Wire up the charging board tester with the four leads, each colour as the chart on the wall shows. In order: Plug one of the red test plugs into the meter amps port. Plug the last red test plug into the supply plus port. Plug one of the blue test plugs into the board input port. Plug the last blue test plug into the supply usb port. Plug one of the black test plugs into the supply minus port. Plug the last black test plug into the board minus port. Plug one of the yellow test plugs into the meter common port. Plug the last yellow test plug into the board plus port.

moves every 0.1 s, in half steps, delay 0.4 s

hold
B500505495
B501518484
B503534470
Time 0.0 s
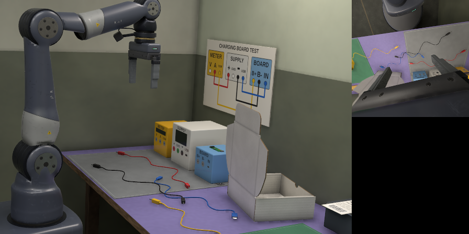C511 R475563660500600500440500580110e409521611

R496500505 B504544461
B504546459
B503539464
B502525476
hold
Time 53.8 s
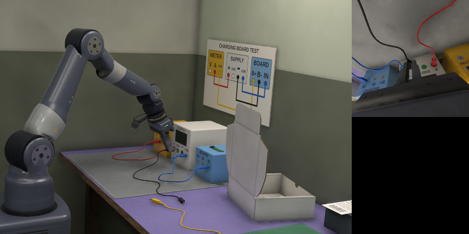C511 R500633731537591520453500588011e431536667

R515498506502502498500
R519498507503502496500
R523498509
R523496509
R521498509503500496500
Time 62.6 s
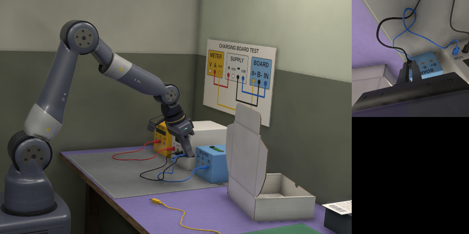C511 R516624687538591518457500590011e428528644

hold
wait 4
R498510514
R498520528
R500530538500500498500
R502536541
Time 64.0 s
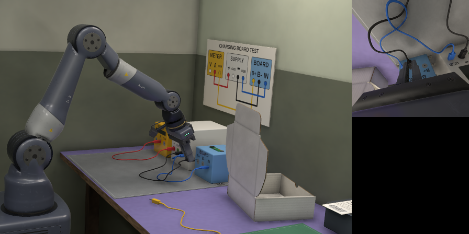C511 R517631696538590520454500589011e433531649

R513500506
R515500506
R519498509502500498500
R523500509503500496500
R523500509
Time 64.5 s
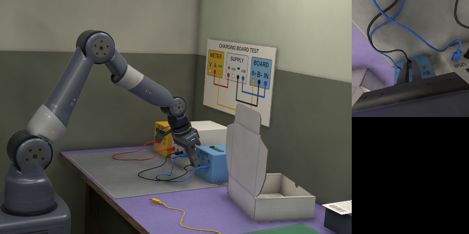C511 R522635699538590520453500588011e439535653

R521500509
hold
hold
R519500507
R519500507503500494500
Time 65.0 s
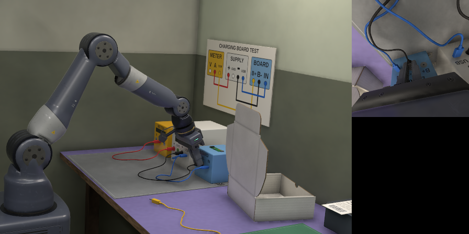C511 R525635701537591520453500588011e442536654

R510500503501500496500
R498500498500500498500
R497500495
hold
hold
R498500498500500500510
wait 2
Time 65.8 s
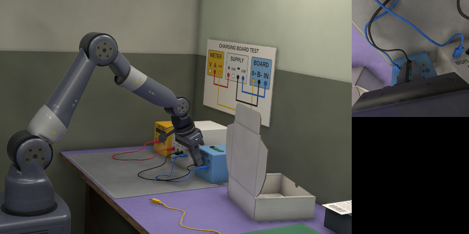C511 R525635701538590520453500589011e441536654

hold
hold
hold
R491482493
R484466486500496500500
R476460468500482500500
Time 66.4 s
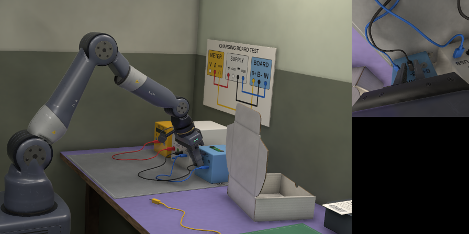C511 R525636701538590520453500588021e441536654

R469466449500466500511
R467478435500454500500
R470492429500444502500
R472500427498440502500
R472502427498440500500
R471500425500440500500
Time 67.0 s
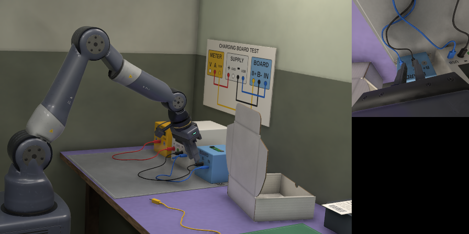C511 R519628692534590527438500579027e433530645

R471500425500440500500
R471500423498442500500
R471500425498442500500
R471500423500440500500
R469502423500440500500
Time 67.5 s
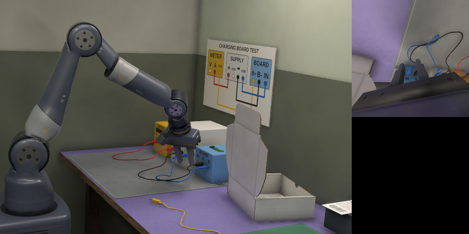C511 R511628672515590541406499535032e433529635

R471506423498442500500
R471508423498442500500
R471514425498442500500
R472520429498442500500
R473526448500446500500
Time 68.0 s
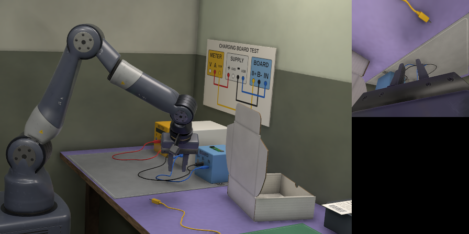C511 R504628654494590543401500486032e436530629

R476532468500454502500
R482528485498466502500
R490520499498480500500
R493512503500490498500
R496506501500496500500
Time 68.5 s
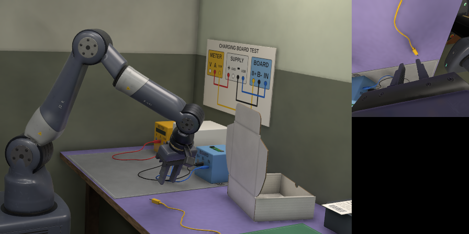C511 R497632635474591533422501437032e442533623

hold
hold
hold
hold
hold
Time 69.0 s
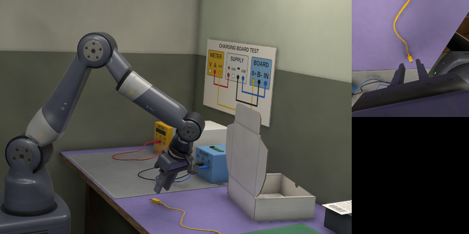C511 R494637633468591527435500424032e445535624

R500500502
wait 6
R495512503500500500492
R491526507
R486536510
R486540510
R489532508
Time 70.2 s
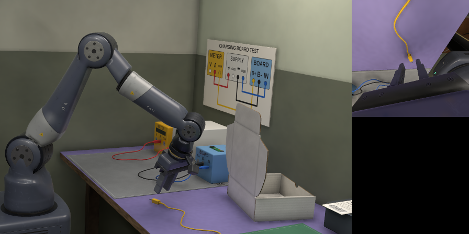C511 R494638633467591527435500424032e445535624

R491522507
R495508503500500498500
R498502500
hold
R500500500500500500476
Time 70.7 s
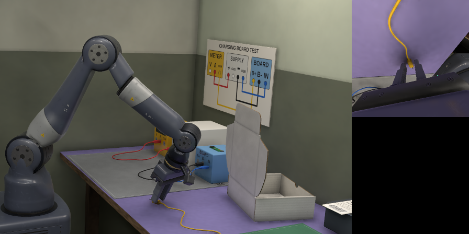C511 R491647636467590527435499424024e448537625

R500498500
hold
hold
hold
hold
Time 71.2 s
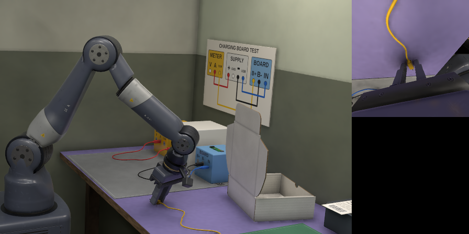C511 R491648636468591527435500424019e448537625

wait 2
R498482502
R497464506500504500500
R496444526500514500500
R495432550500528500500
R491432575500540500500
R490442596502550500500
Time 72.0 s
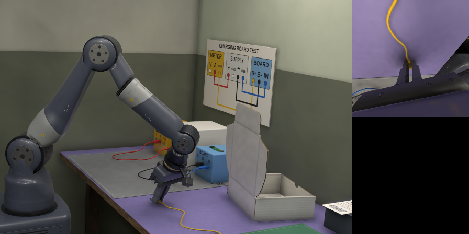C511 R491645637468591527435500424011e446535625

R490460608502554500500
R489474616502554500500
R489488618502554500500
R489496616502554500500
R489498618500554498500
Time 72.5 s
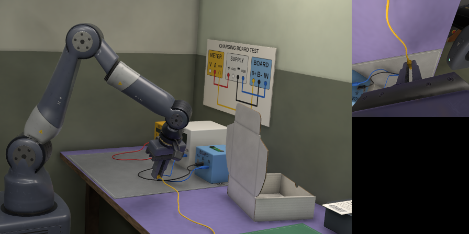C511 R489630652477591535416500446011e434528630

R489496616500552498500
R489496618502552500500
R489498616502552500500
R489498616502552498500
R489498616502552498500
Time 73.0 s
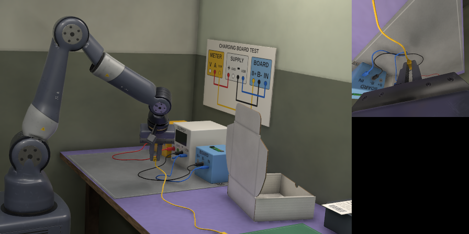C511 R486627687500591541400500499011e421525639

R489498616502554500500
R490496614502552500500
R488494613500552500500
R488492607500552500500
R492490600502550500500
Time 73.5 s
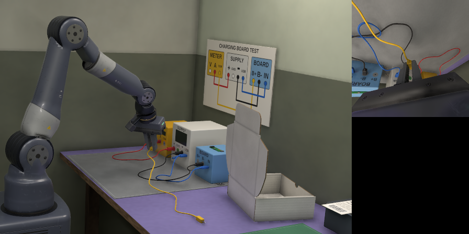C511 R483626716518591538409500542011e419526648

R496490582502544498500
R504492553502530498500
R510494528502518500500
R510496512502510500500
R506498503502504500500
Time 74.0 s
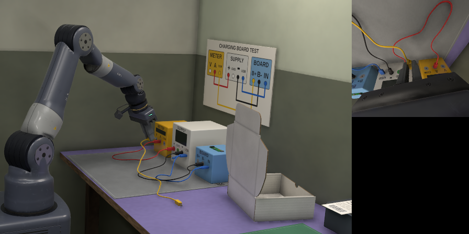C511 R480625748534591524442501582011e421534671

hold
hold
hold
hold
hold
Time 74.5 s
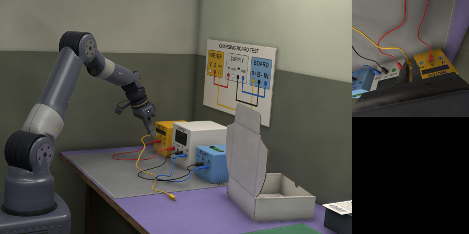C511 R481624754538591520453500588011e422537675

R501498496
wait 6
R496506512
R494518525
R497530536
R502536541
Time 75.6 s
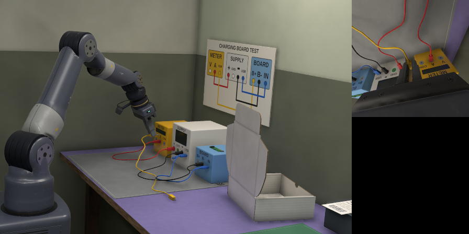C511 R482624754537591520453500588011e422537675

R510536532
R516532518
R521518509
R519506507
R515500506
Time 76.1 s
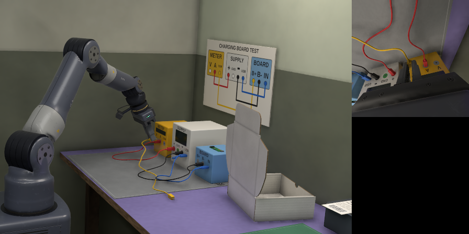C511 R481631763537591520453500588011e424542682

R514498504
R515498506500502498500
R519498507
R523496509503500496500
R523496507
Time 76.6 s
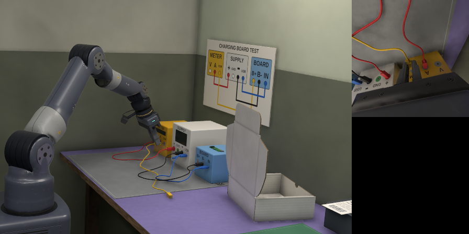C511 R486635766537591520453500588011e428548686

R517496507
hold
hold
R515496506
hold
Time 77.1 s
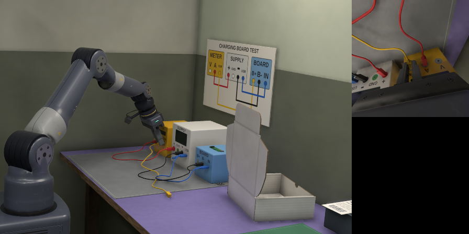C511 R489635768537591519454500589011e430550688

R508498501
R499498496502500498500
R497498495
hold
hold
R499498494498500500510
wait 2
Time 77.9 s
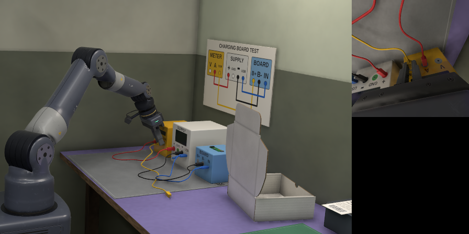C511 R489635768538590520454499589011e430550687

R498496498
hold
hold
hold
R493482493
R486464482502504500500
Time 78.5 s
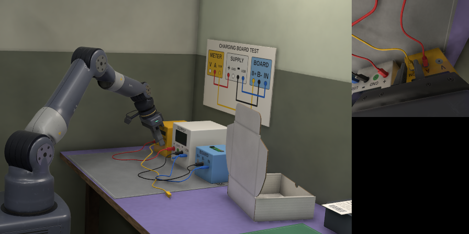C511 R489635767538591519454500589021e429550687

R489460450502518500500
R496466417500534500511
R506478388500546500500
R512492374500554500500
R515498369500558500500
R515500367498558500500
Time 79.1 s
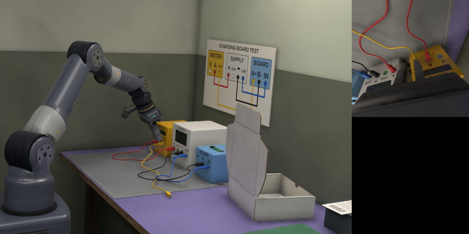C511 R487629760539590517462500593021e427545683

R515500367498558502500
R515498367500558502500
R513498367500560500500
R513500369500558500500
R511500366498560500500
